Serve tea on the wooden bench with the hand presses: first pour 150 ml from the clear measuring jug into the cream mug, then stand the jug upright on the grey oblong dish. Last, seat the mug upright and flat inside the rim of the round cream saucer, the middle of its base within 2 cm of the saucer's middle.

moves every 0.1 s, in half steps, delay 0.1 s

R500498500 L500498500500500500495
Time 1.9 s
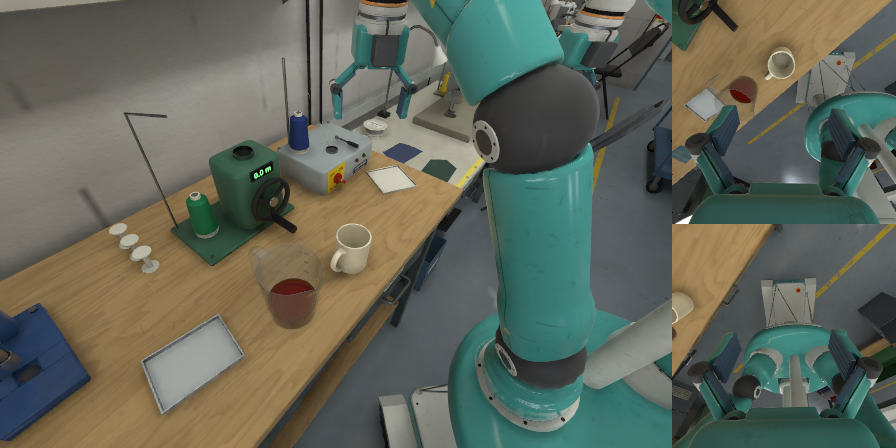C544 R608559394500600500599500511096e651535348 L517556371500600500599500511096e545529312

L492504494500498500500
L480516488497494500490
L462530479496486498500
L446542472494476499494
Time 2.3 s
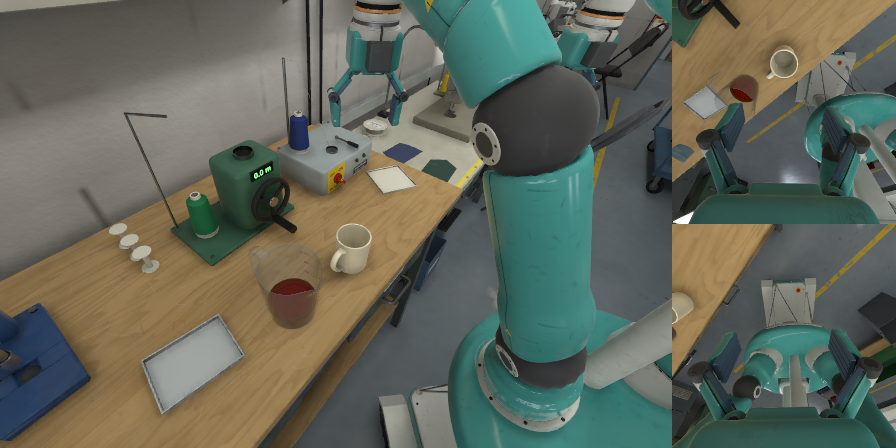C544 R608559394500600500599500511096e651536348 L514558369500600499599500514086e544529312

L437548467492470499500
R500496497 L434550466490468498495
L435548468490468498500
L438546468490468498495
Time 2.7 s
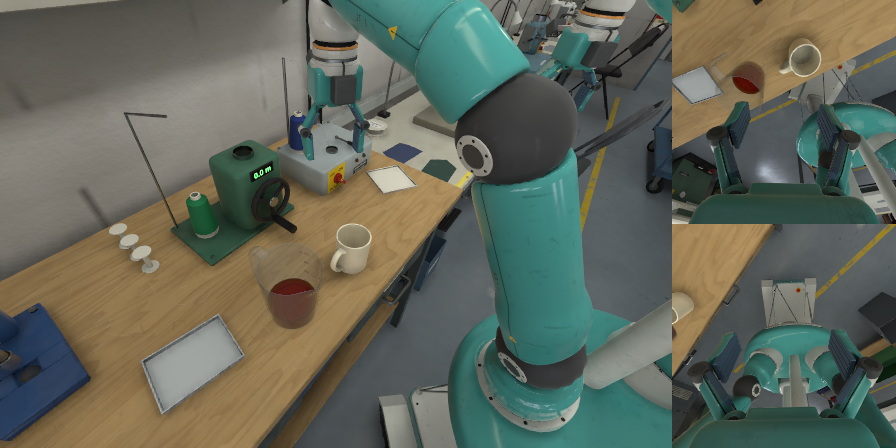C544 R608559394500600500599500511096e651535348 L501569363503600493594499535076e541530311

L441542469492466496500
L442542470492466496494
L442544470492466496500
L442546470492468496494
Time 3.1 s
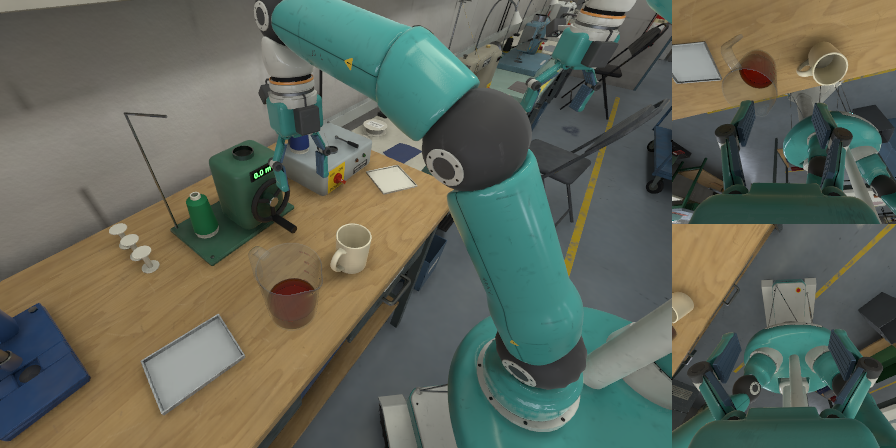C544 R608559394500600500599500511096e651535348 L488579356509599489582499557065e534534313

L441550469493468495500
L437554467493466495495
L439558467493468495500
L445562468495474494495
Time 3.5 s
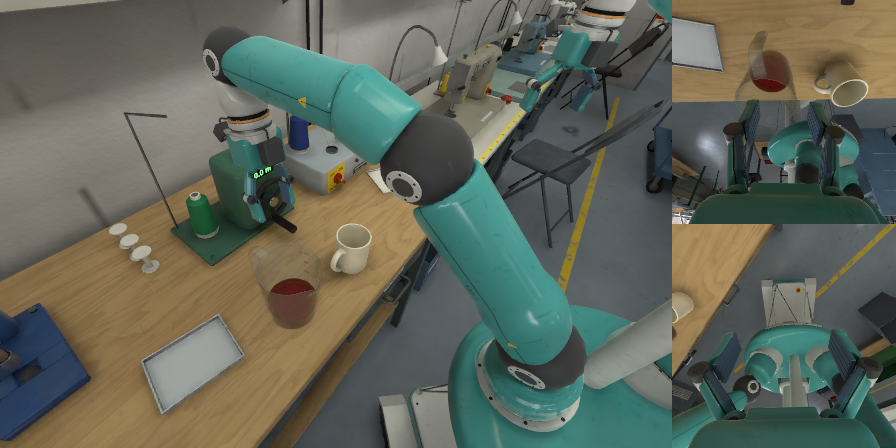C544 R608559394500600500599500511096e651535348 L475590350516598487565500576055e525542316

L460556473496482495500
L478544482
L492524491
L500508497
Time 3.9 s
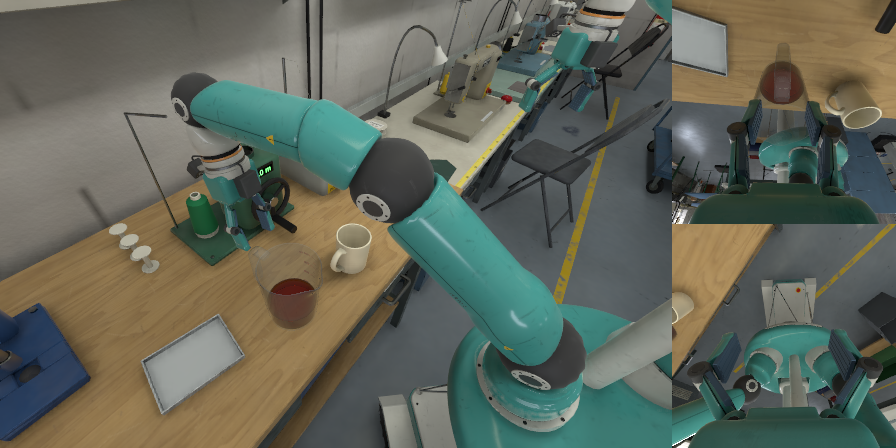C544 R608559394500600500599500511096e651535348 L467602345521597486557500582050e518549317

hold
hold
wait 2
L499496498500498500500
L499494498
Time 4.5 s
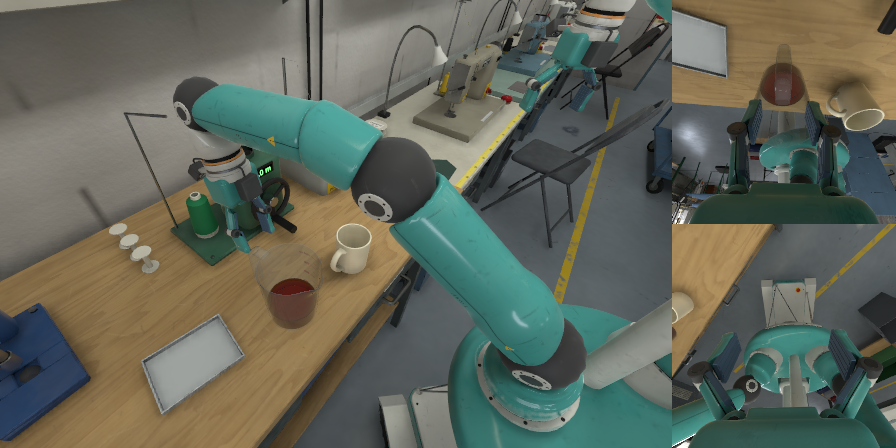C544 R608559394500600500599500511096e651535348 L467602345520597486557500582050e518549317

hold
hold
L502502499
L505518496
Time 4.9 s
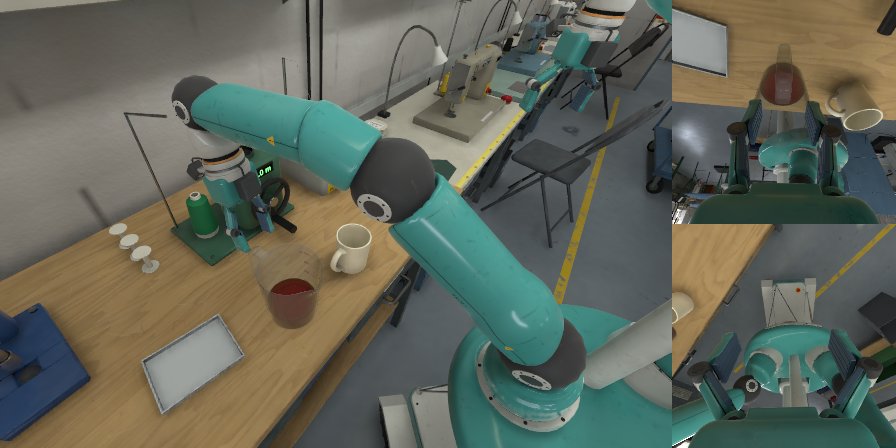C544 R608559394500600500599500511096e651535348 L467602345520597486556500583050e518549317

L508536494
L511548491
L511550491
L509542492
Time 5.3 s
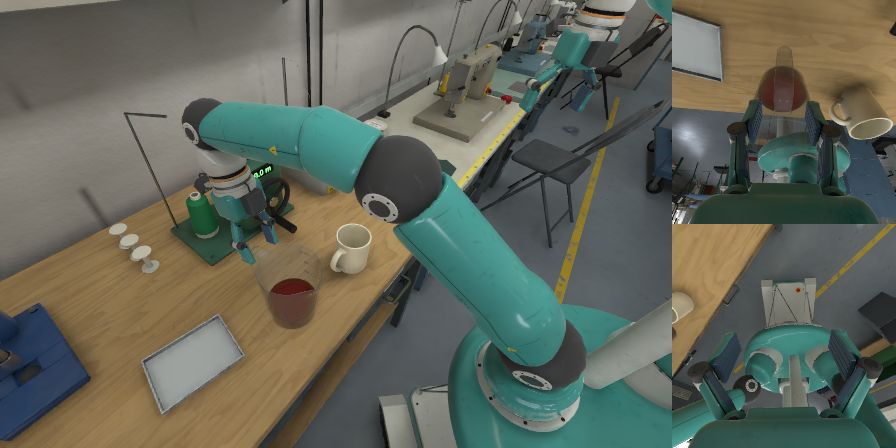C544 R608559394500600500599500511096e651535348 L469611344520597486556500583050e519548315

L506528495
L503512497
hold
hold
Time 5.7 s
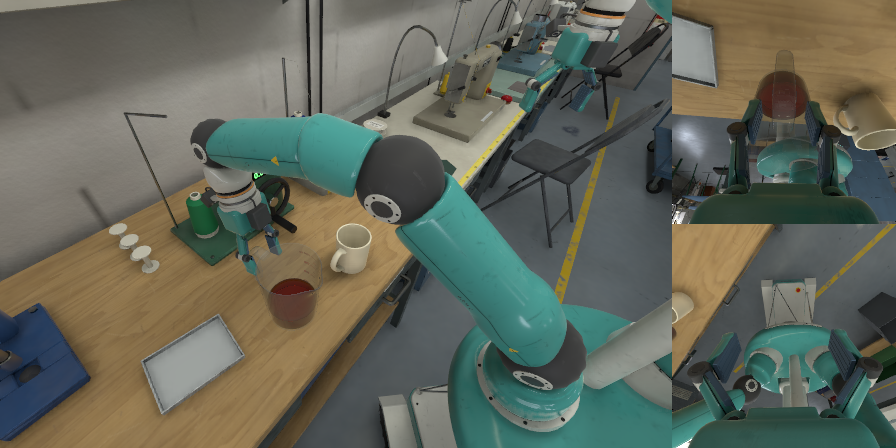C544 R608559394500600500599500511096e651535348 L470616343520597486556500583050e519547314

L500498500501500502460
L500498500500500500460
L502496499500500500460
hold
L502498499500500500460
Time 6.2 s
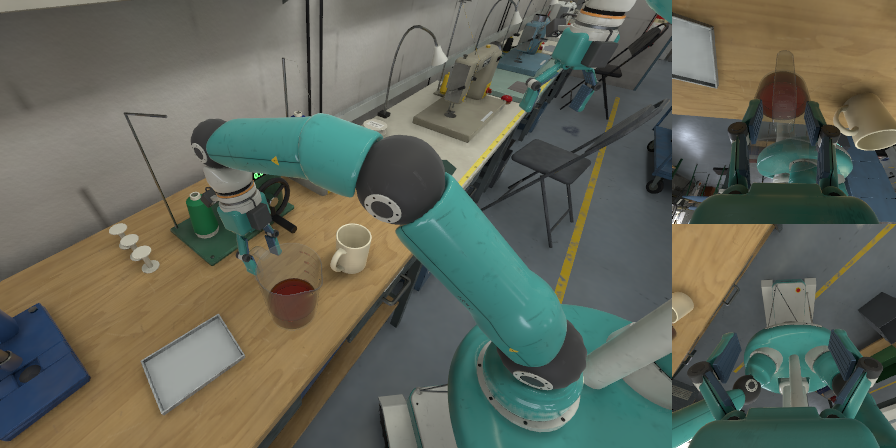C544 R608559394500600500599500511096e651535348 L470616343520597486556500583045e519547314

L502498499500500500465
hold
hold
hold
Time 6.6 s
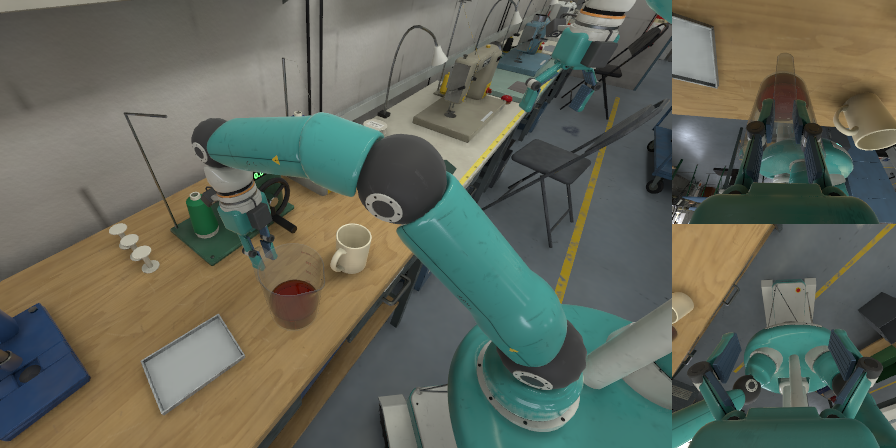C544 R608559394500600500599500511096e651535348 L470616343520597486556500583021e519547314

hold
L502482499501498502500
L503466500503494503500
L507456502506486508500
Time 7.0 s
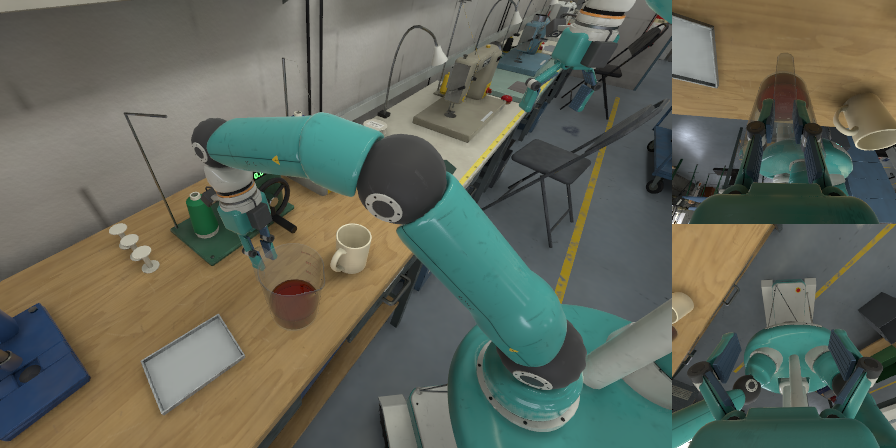C544 R608559394500600500599500511096e651535348 L470615343519597487556500583021e520546314

R502498499 L509456505509478514500
L511460507510472518500
L512464505508470519500
L514470507506470521500
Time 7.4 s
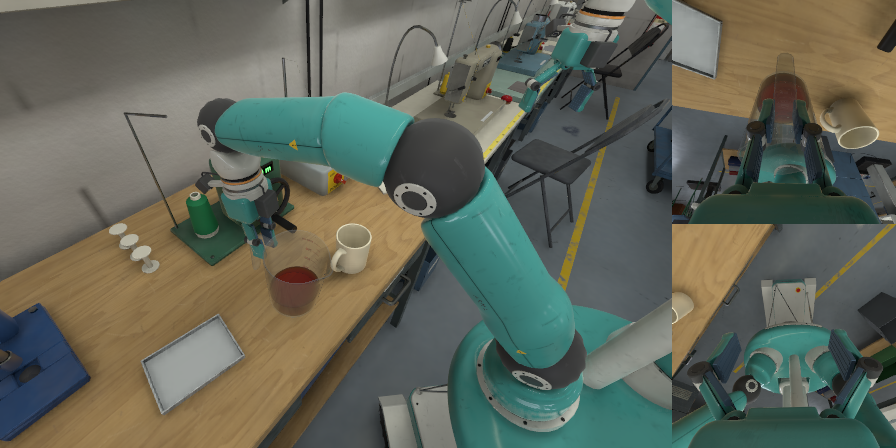C544 R608559394500600500599500511096e651535348 L471607344510599495543500590021e526539309

L514472507505472519500
L516474507505472519500
L516476507504470520500
L516478507504470520500
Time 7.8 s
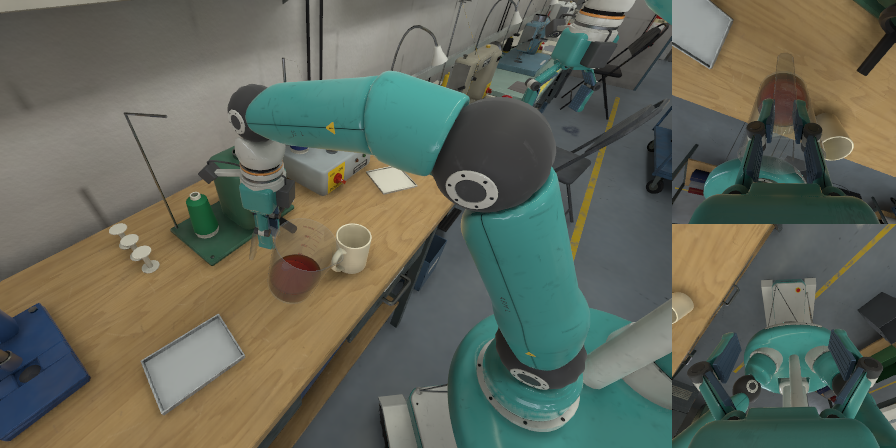C544 R608559394500600500599500511096e651535348 L474602346494600501523500597021e535532304

L518478509504470520500
L519480508502470522500
L519480508499470521500
L520482509498470520500
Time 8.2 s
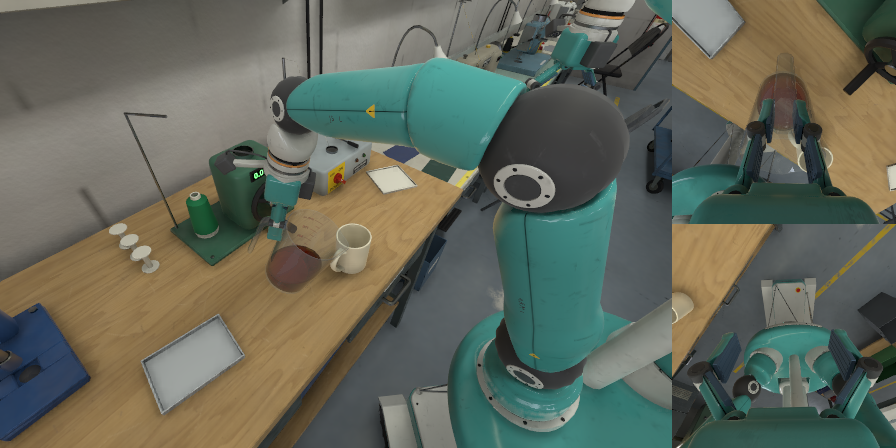C544 R608559394500600500599500511096e651535348 L478599348477597500500500600021e542528299

L520482509498470520500
L523484509496470521500
L525484508495470522500
L526486510494470521500
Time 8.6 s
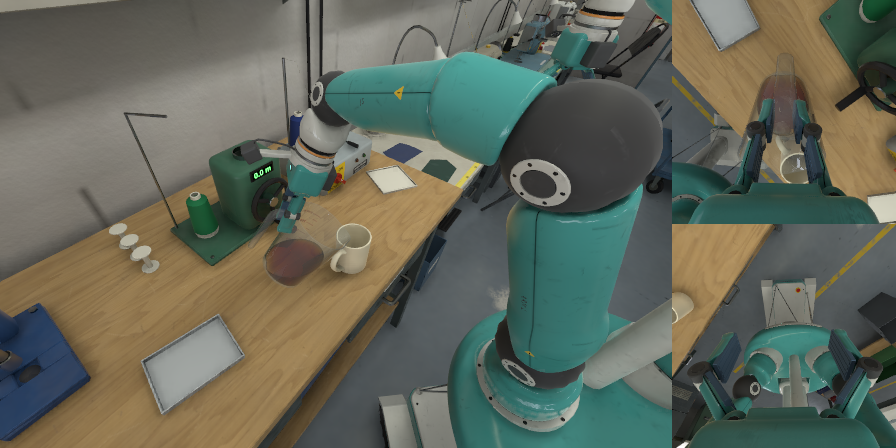C544 R608559394500600500599500511096e651535348 L482596350462592491478501598021e545527298

L527488511494472518500
L524490511496480514500
L516492507498486510500
L510494502498492504500
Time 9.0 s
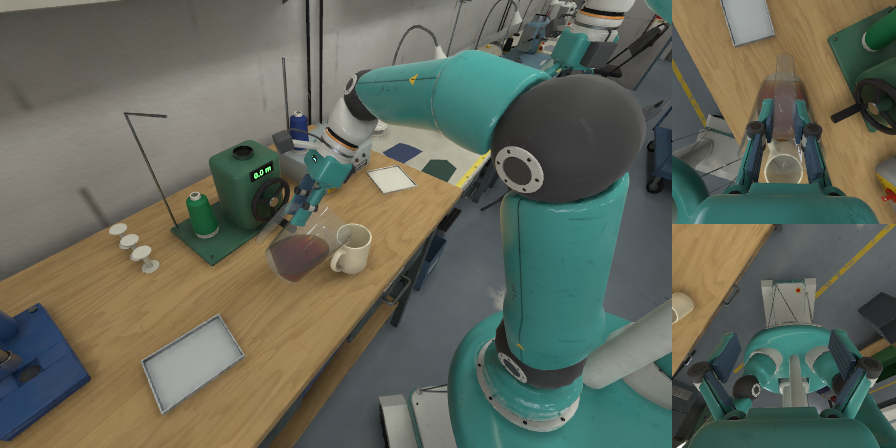C544 R608559394500600500599500511096e651535348 L487594353452585479460501592021e545527301

hold
L502496499500500503500
hold
L502494499
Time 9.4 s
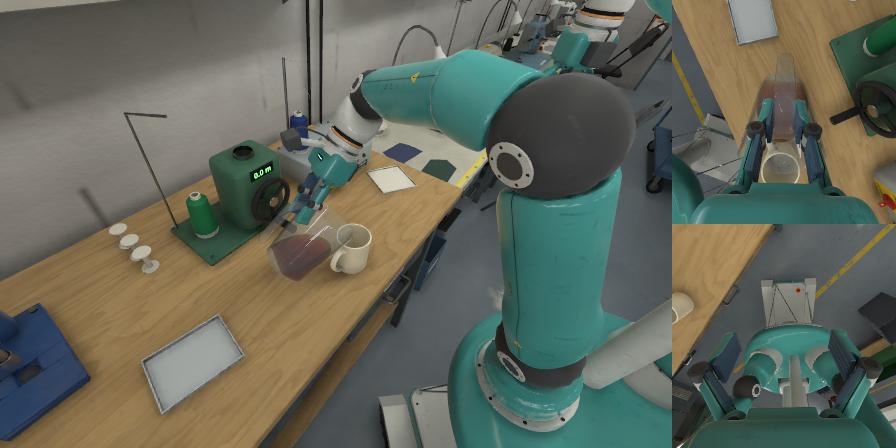C544 R608559394500600500599500511096e651535348 L488594353451584476457500590021e544527303

hold
hold
hold
hold
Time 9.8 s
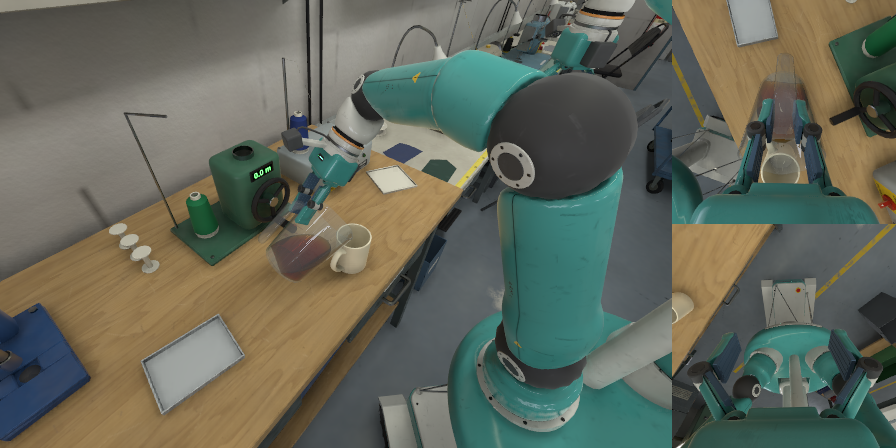C544 R608559394500600500599500511096e651535348 L488594353450583476457500590021e544527303

hold
hold
hold
hold
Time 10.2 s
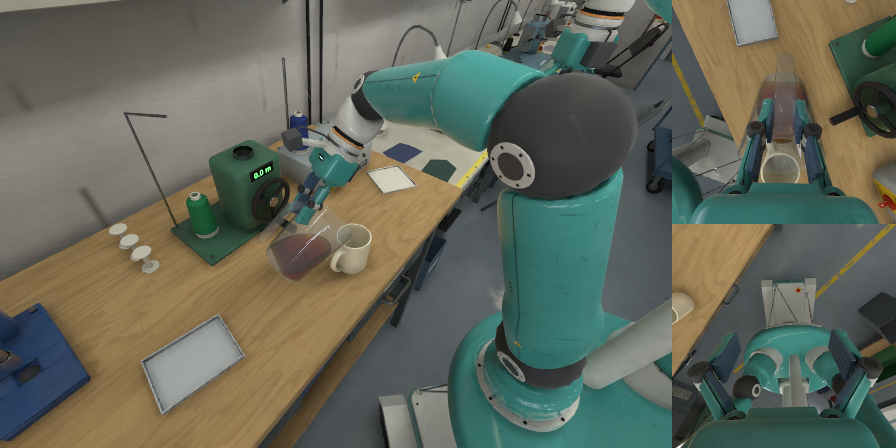C544 R608559394500600500599500511096e651535348 L488594353450583476457500590021e544527303

L508492501495500512500
L515486503488500523500
L523482509484500528500
L527478511487500529500
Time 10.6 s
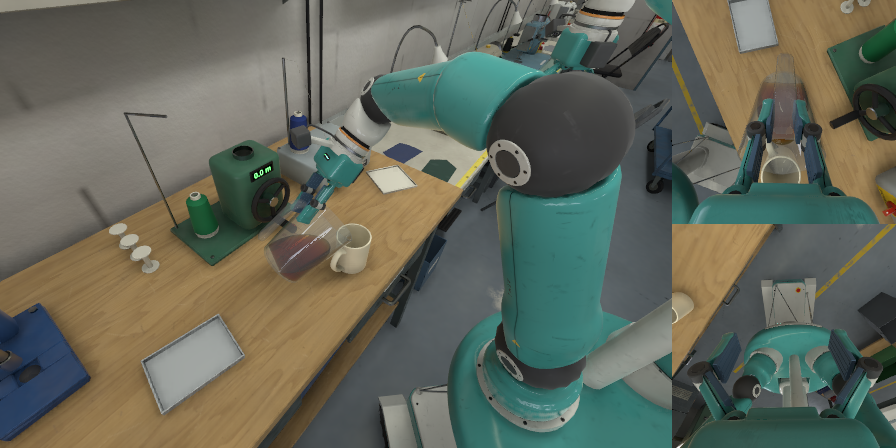C544 R608559394500600500599500511096e651535348 L490593353443578473457500590021e545527304

L523482509491500523500
L518484506494500515500
L514486504495500512500
L512488505495500512500
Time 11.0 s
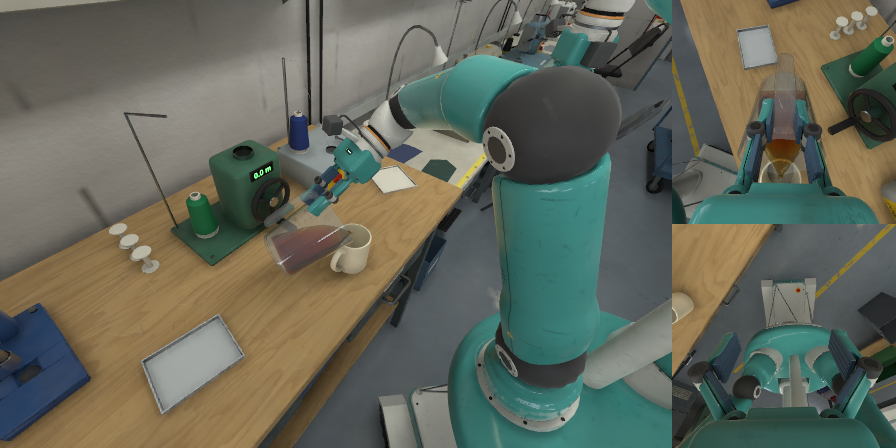C544 R608559394500600500599500511096e651535348 L494590356431565467457500590021e545528308

L512488505493500511500
L514488504493498511500
L514488504495500512500
L514488504495500512500
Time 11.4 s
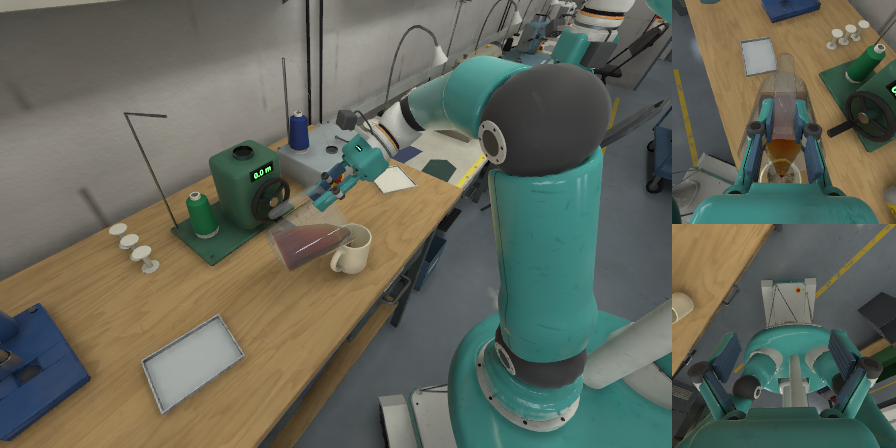C544 R608559394500600500599500511096e651535348 L497588357426557464457501590021e546528311

L515488506495500512500
L514490504495500512500
L508494504496500508500
hold
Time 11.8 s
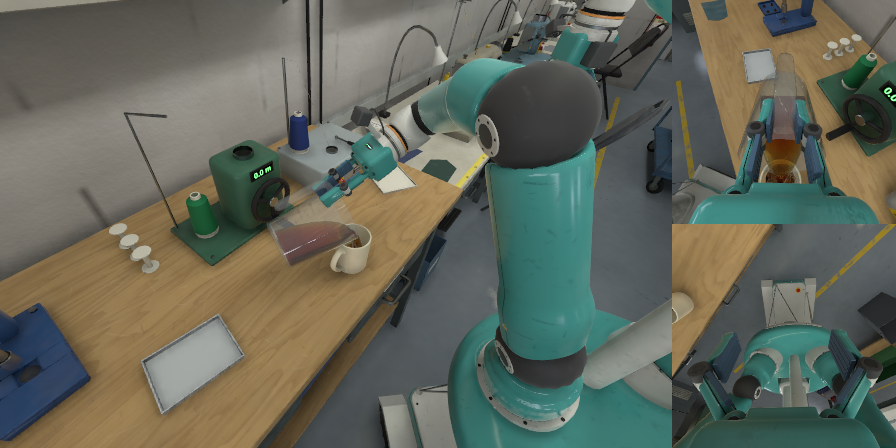C544 R608559394500600500599500511096e651535348 L500587358421549462457500590021e546528314

hold
hold
hold
L502496499
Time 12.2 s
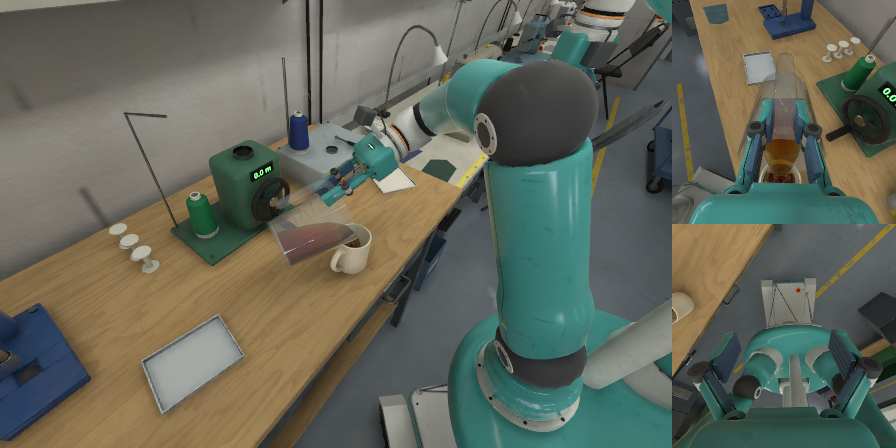C544 R608559394500600500599500511096e651535348 L500587358421548462457500590021e546529315

hold
L500496497
L492502494502500493500
L480508488507500484500
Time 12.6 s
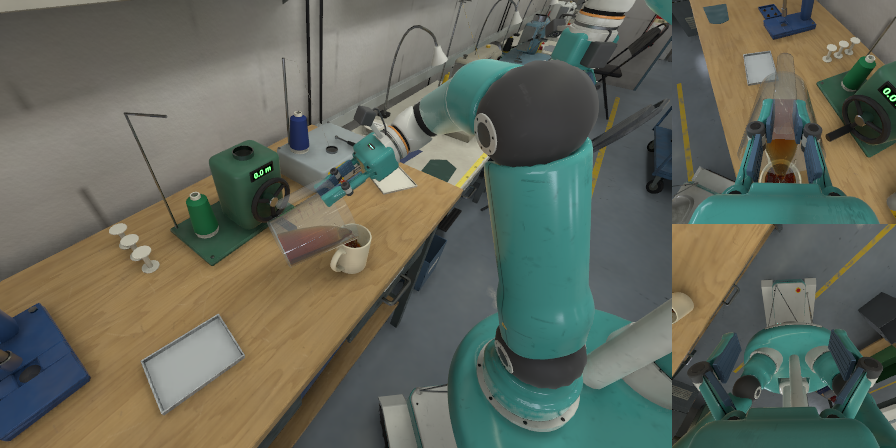C544 R608559394500600500599500511096e651535348 L500587358421548462457500590020e546529315

L472512484511500476500
L469516481514500473500
L470516483516500472500
L474512487513500474500
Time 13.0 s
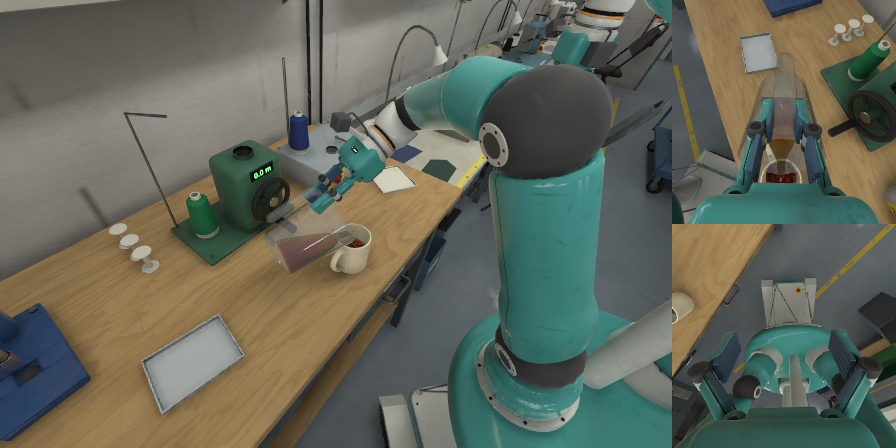C544 R608559394500600500599500511096e651535348 L495590356431564466457501590020e545528309

L485504494507500486500
L496498498502500496500
L502496499
hold
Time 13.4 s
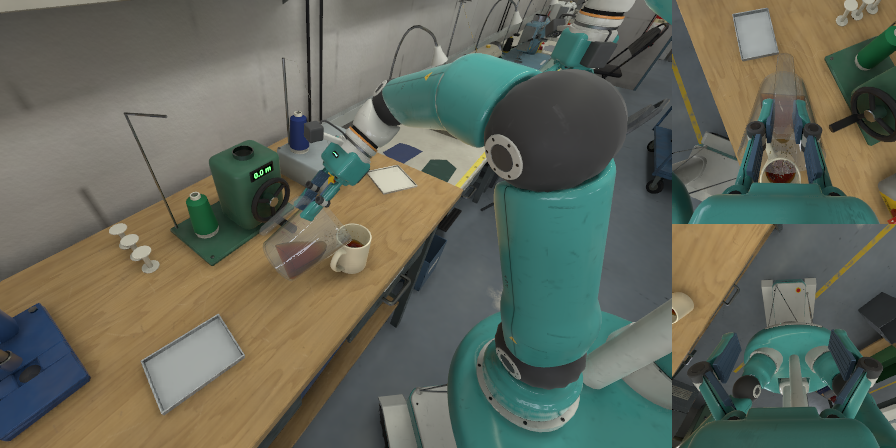C544 R608559394500600500599500511096e651535348 L491592354439574470457500590020e545527305

hold
hold
hold
hold
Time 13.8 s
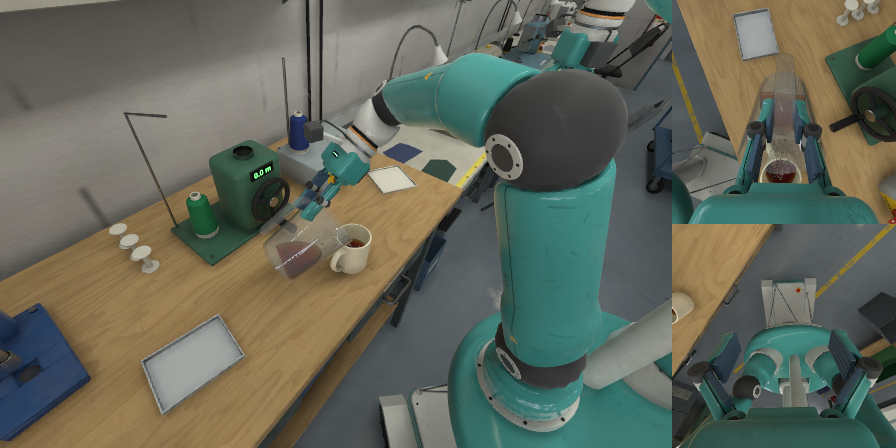C544 R608559394500600500599500511096e651535348 L491592354439574470457501590020e545527305

hold
hold
hold
hold
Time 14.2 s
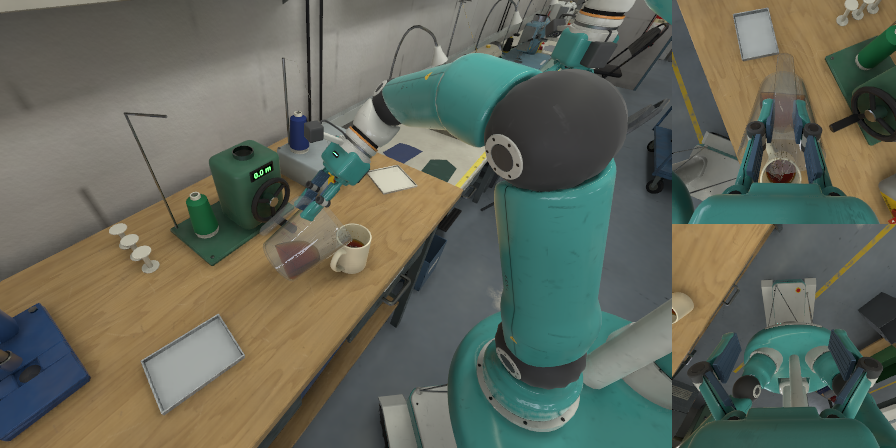C544 R608559394500600500599500511096e651535348 L491592354439574470457501590020e545527305

hold
hold
hold
hold
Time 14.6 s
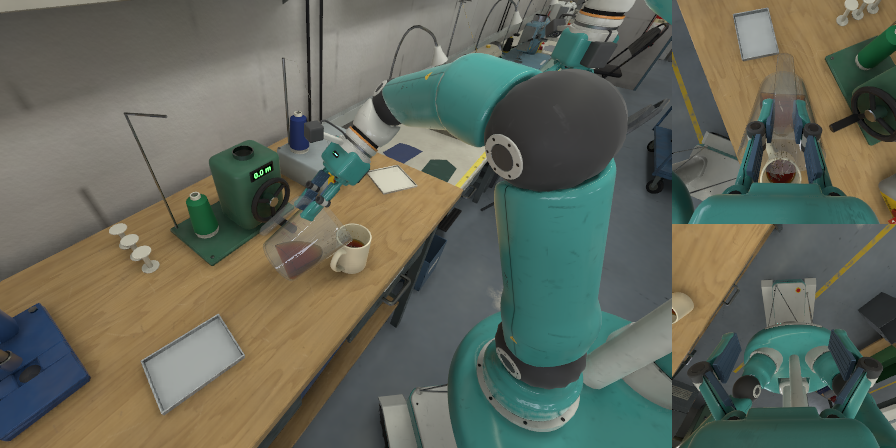C544 R608559394500600500599500511096e651535348 L491592354439574470457501590020e545527305

hold
hold
hold
hold
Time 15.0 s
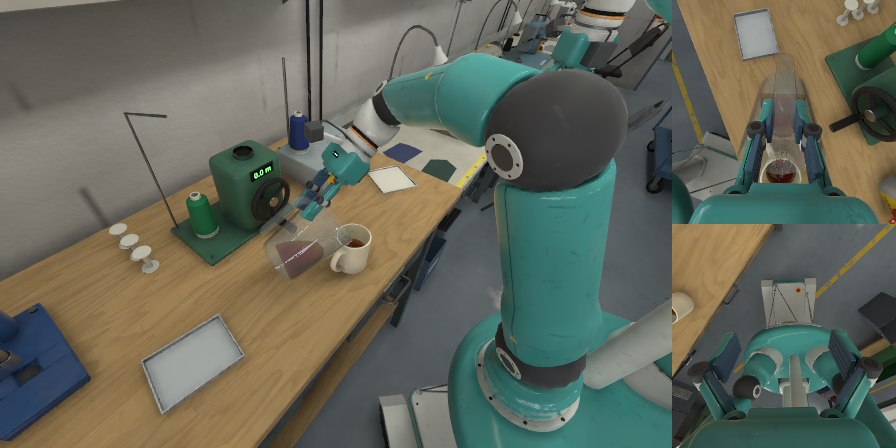C544 R608559394500600500599500511096e651535348 L491592354439574470457501590020e545527305

hold
hold
hold
hold
